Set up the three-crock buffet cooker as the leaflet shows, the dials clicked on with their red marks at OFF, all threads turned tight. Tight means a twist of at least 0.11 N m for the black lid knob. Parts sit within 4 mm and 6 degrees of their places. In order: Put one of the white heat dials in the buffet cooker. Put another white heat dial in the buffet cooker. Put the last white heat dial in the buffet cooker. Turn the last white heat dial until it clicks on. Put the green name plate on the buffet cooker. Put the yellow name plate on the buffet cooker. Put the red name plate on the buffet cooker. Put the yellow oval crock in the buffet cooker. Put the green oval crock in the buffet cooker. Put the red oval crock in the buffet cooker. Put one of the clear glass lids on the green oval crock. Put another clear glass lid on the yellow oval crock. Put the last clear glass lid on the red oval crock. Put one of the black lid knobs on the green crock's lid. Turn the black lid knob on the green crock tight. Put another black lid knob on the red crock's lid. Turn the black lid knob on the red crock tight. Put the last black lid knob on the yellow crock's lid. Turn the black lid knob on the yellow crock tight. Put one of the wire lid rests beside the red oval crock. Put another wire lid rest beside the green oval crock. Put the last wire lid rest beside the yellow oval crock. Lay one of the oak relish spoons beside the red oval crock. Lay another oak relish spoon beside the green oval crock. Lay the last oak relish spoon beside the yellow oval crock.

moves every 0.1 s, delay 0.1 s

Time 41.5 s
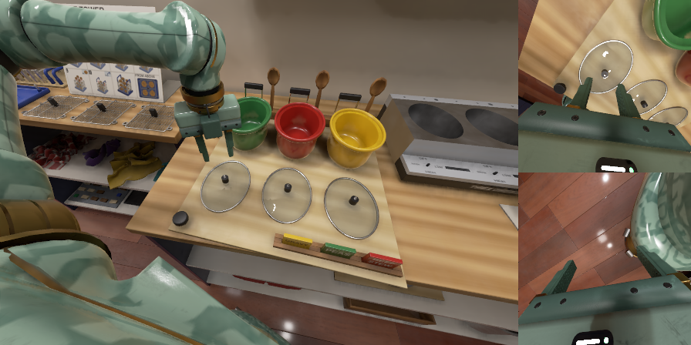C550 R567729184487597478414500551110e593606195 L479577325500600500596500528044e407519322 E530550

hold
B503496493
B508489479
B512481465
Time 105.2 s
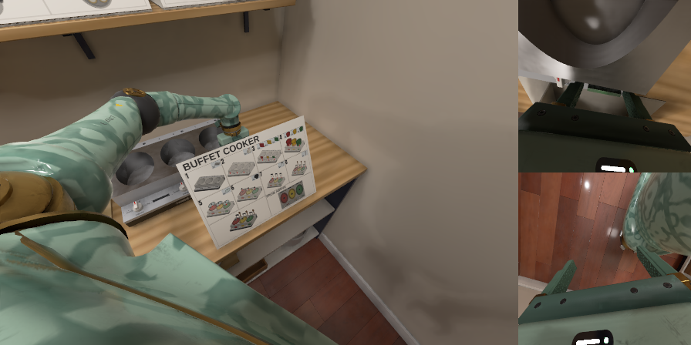C550 R577730199487597478414500551110e595605207 L483638380512597481585499552070e437556337 E530550

L500497500
L499488499
L497477498500502500500
L491470492500507500500e481479499
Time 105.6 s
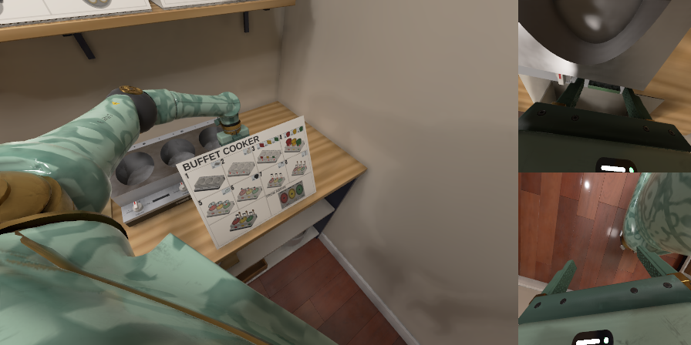C550 R577730199487597478414500551110e595605207 L483634380512598482586499551070e434553338 E530550

L483468485500512500500
L482473484500513500500
L486481487499510500500
L492490493499506501500
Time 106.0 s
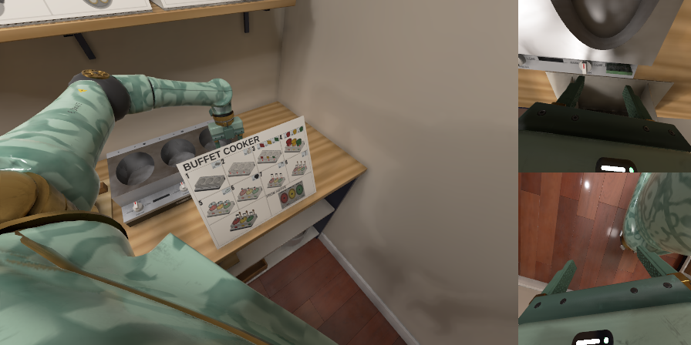C550 R577730200487597478414500551110e595606207 L476622375509598481593499537070e424546336 E530550

hold
hold
hold
hold
B496500506
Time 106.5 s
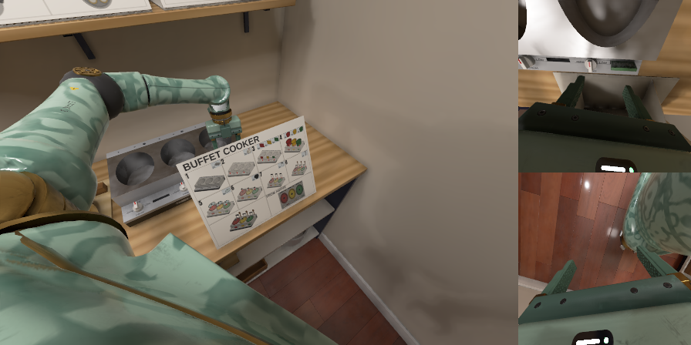C550 R577730200487597478414500551110e595606207 L475622374508598480594500535070e423545336 E530550

B490500517
B483501529
L498498498 B476501540
B469500551
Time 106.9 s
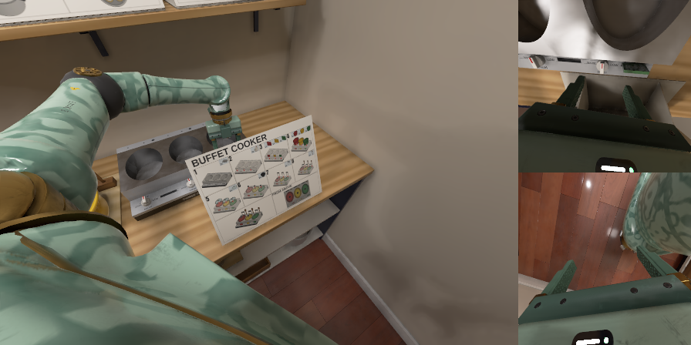C550 R576730199487597478414500551110e594605207 L475622374508598480594500535070e420545333 E530550

B464500559
B460500566
B456499572
B454499577
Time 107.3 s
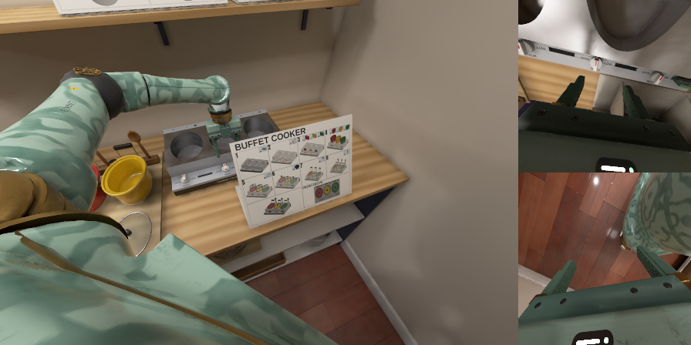C550 R577730199487597478414500551110e594606207 L475622374508598480594500535070e419545331 E530550

B453499578
B452499579
B454500576
B457500571
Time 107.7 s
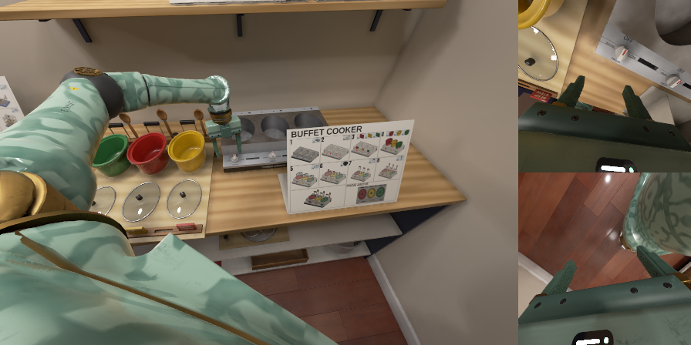C550 R577730200487597478414500551110e594606208 L475622374508598480594499535070e419545332 E530550

B461500564
B465500557
B471500548
B478500537
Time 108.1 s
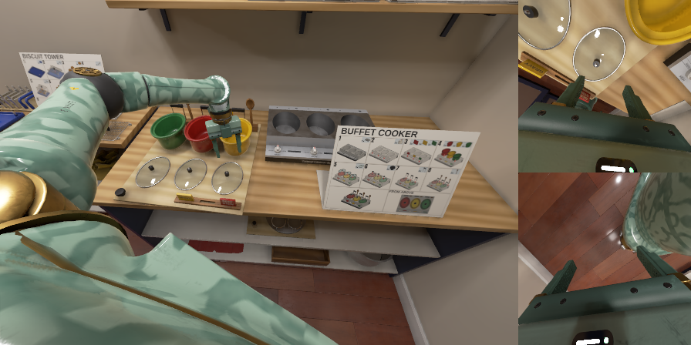C550 R577730200487597478414500551110e595606208 L476621374508598480594499535070e421545334 E530550

B484501526
B492501513
hold
hold
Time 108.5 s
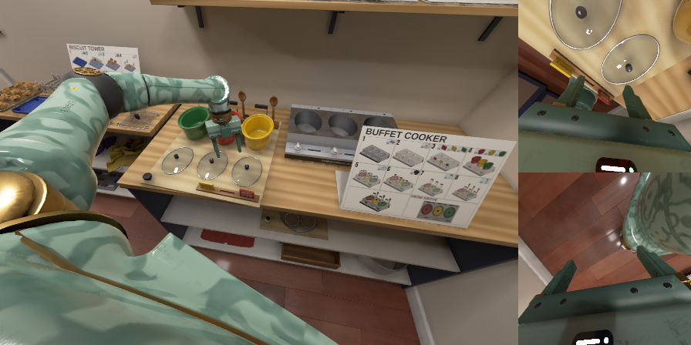C550 R577730200487597478414500551110e596606207 L476621374508598480594499535070e424545336 E530550

hold
hold
L498500499500501500500
L495503495500504500500
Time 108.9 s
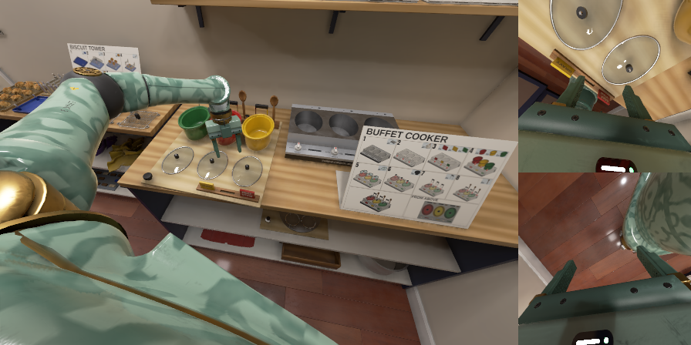C550 R577730200487597478414500551110e595606207 L475622374508598480594499535070e423545336 E530550

L490506490500508500500
L483510485500512500500
L478512482500515500500
L477514480500517500500
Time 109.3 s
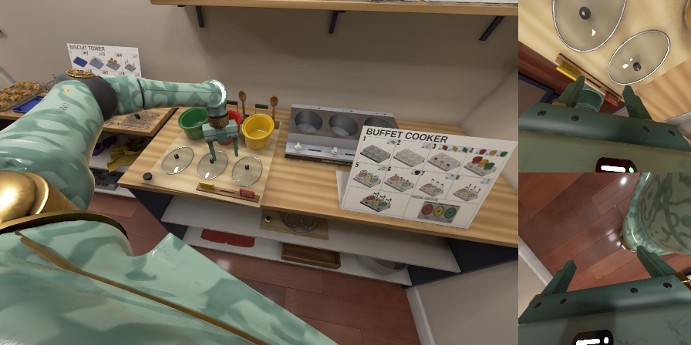C550 R577730200487597478414500551110e595606207 L470625369505598480598499521070e417547333 E530550

L477514479500518500500
L476514479499518501500
L477514480499517501500
L479512482500515500500
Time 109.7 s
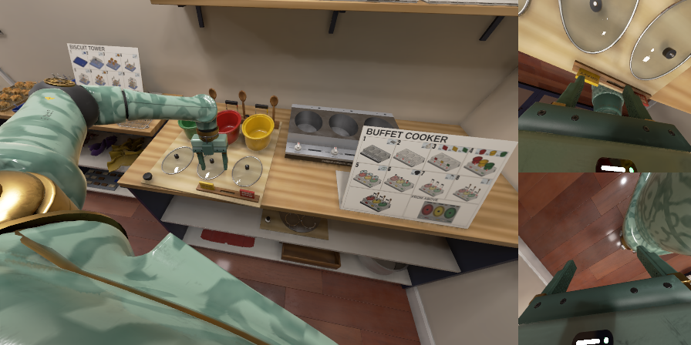C550 R577730200487597478414500551110e595606207 L460631361499598479600500495070e409548329 E530550

L483509486500512500500
L488507490500509500500
L493505493500506500500
hold
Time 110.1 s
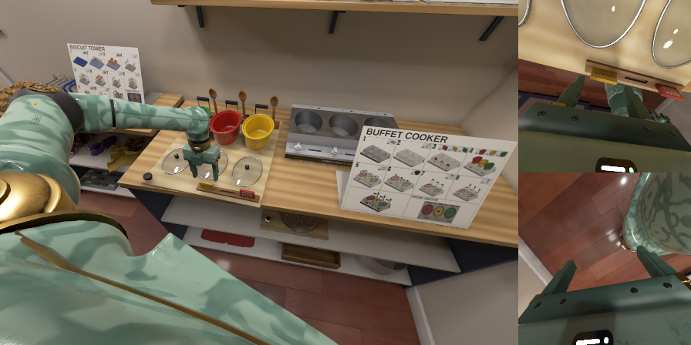C550 R577730200487597478414500551110e595606207 L453635355496598480598500478070e405549326 E530550

hold
hold
hold
hold
L500510499
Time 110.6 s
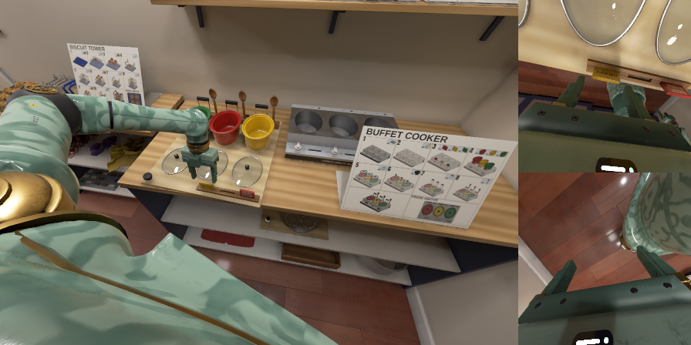C550 R577730200487597478414500551110e595606207 L453636355496598480597500477070e405549326 E530550

L501521499499499499500
L501522499
L501516499
L500508499
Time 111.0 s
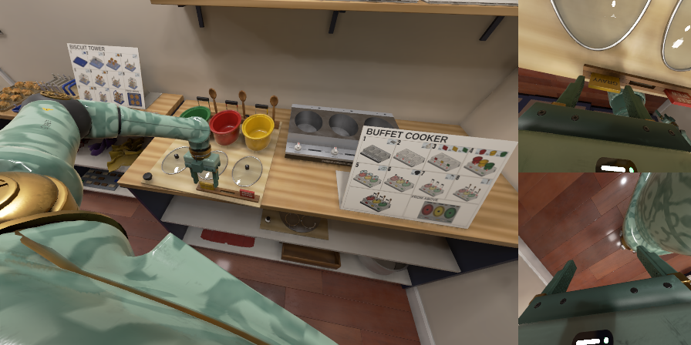C550 R577730199487597478414500551110e595606207 L453644354497598479598499478070e407552327 E530550

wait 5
L499500499
hold
hold
hold
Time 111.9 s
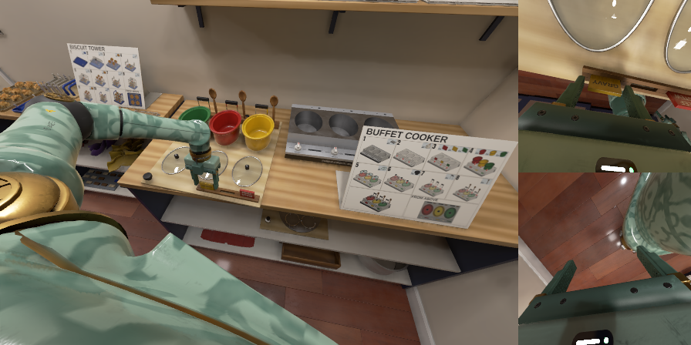C550 R577730200487597478414500551110e595606207 L453645354497598479598499478070e407553327 E530550

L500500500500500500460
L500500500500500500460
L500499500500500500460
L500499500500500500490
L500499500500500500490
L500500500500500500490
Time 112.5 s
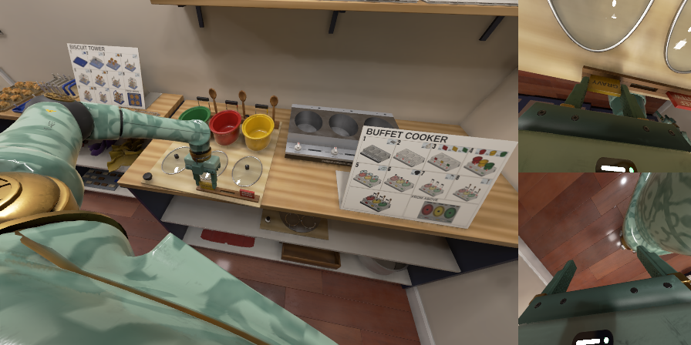C550 R577730200487597478414500551110e595606207 L453645354497598479598499478055e407553327 E530550

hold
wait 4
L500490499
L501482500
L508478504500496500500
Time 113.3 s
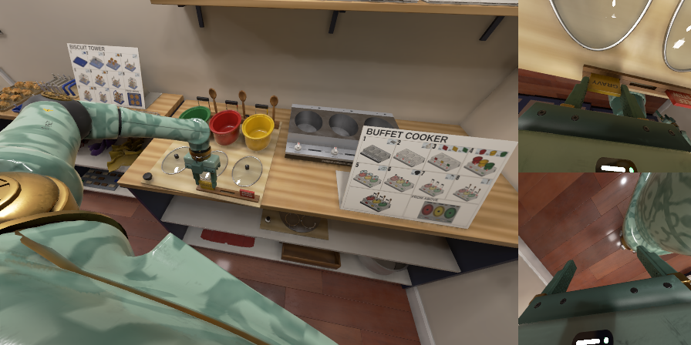C550 R577730200487597478414500551110e595606207 L453641354497598479598499478055e406551326 E530550

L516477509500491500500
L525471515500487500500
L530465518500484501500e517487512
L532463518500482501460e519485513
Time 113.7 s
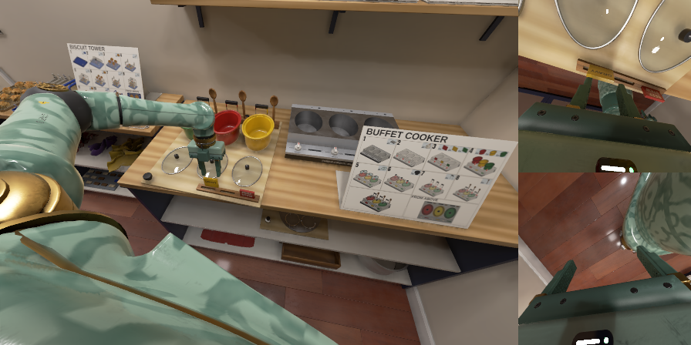C550 R577730200487597478414500551110e595606207 L463629360500598479600499496045e411548329 E530550

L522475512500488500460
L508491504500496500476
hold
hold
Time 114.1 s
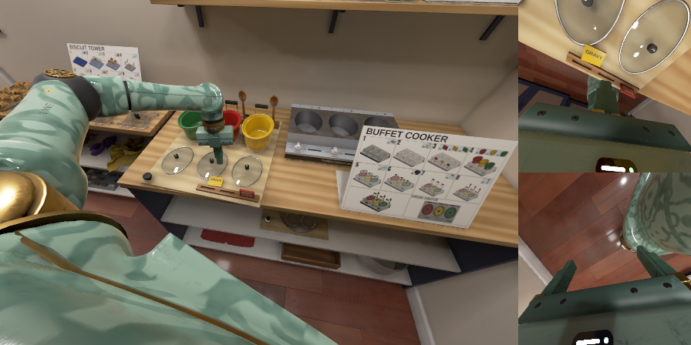C550 R577730200487597478414500551110e596605207 L468622363502598479600500507000e414545332 E530550

L503504499498501502540
L507508498495503503540
L510512497492505505540
L512515496491506506527
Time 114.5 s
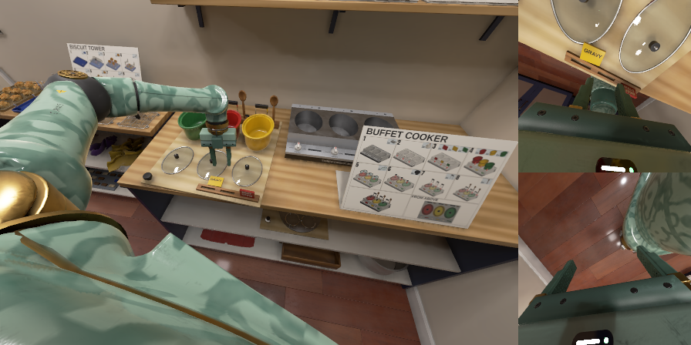C550 R577730200487597478414500551110e595605207 L471625362497596472600504502056e421547335 E530550

L513517496490507507500
L512517496491506506500
L510514497492505505500
L508510498494504504500
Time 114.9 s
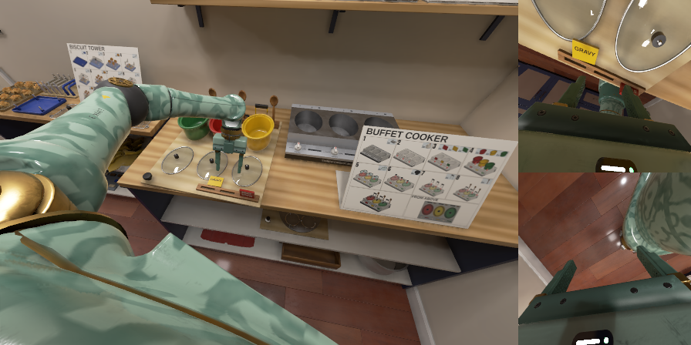C550 R577730199487597478414500551110e595605207 L476632361485590460599513492067e436552338 E530550

L504505499
L501501499500501501500
hold
hold
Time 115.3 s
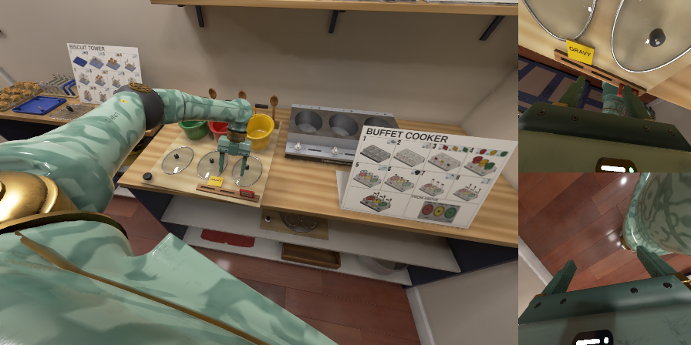C550 R577730200487597478414500551110e596605207 L477634360482589458598515489067e440553339 E530550

hold
B498506500
B494516500
B491526500
B489532500
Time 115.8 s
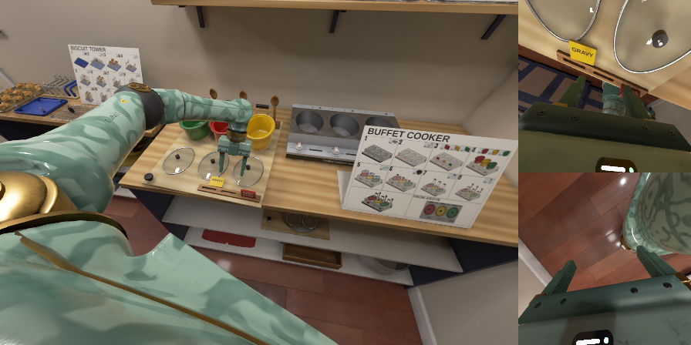C550 R576730200487597478414500551110e593605208 L477634361482589458598515490067e437553339 E530550

B488534500
B489531500
B492524500
B495513500
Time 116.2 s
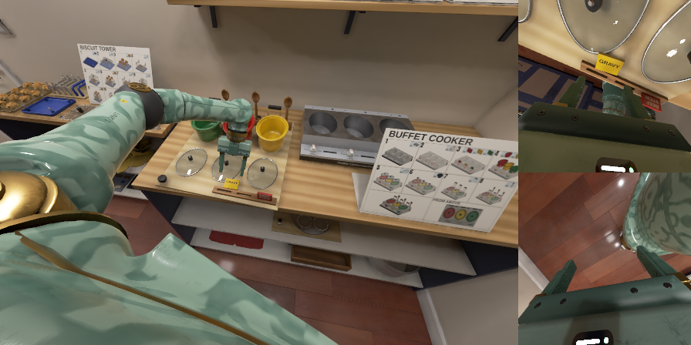C550 R577729199487597478414500551110e595605207 L477634360483589458598514490067e439553339 E530550

hold
hold
hold
hold
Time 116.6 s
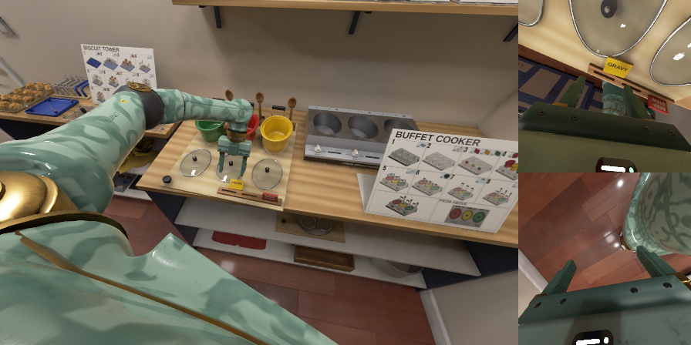C550 R576730200487597478414500551110e595605207 L477634361482589458598515490067e439553339 E530550

hold
hold
L501500499
L504504499497502502500
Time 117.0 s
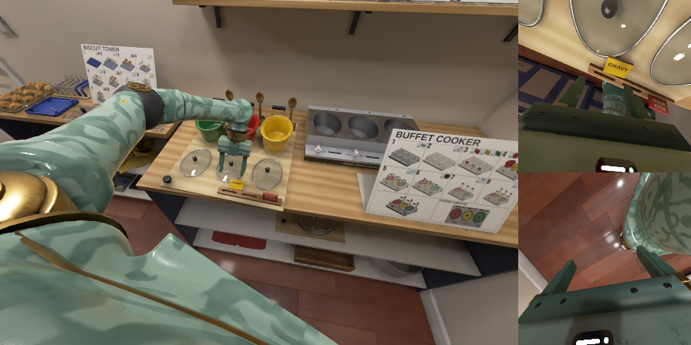C550 R577730200487597478414500551110e595605207 L477634360482589458598515490067e439553339 E530550

L507509499494504504500
L509509498494504504500
L507506498496503502500
hold
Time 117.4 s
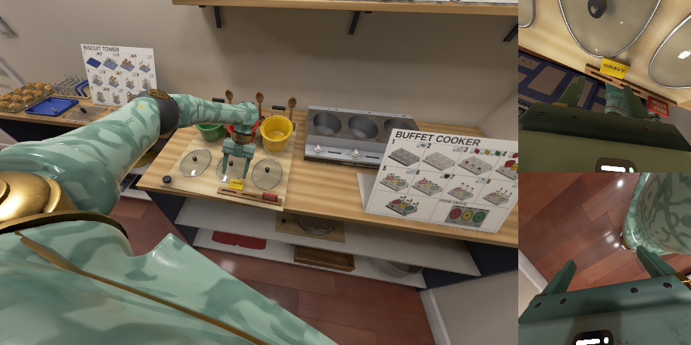C550 R577730199487597478414500551110e595605207 L480637360476585453597518484067e449558338 E530550

hold
hold
hold
L500500500500500501500
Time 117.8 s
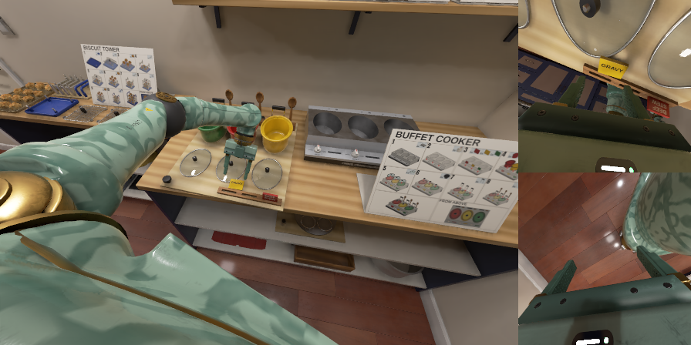C550 R577730199487597478414500551110e595605207 L480637360476585453597518483067e450558338 E530550

hold
L500500499
hold
L500500500
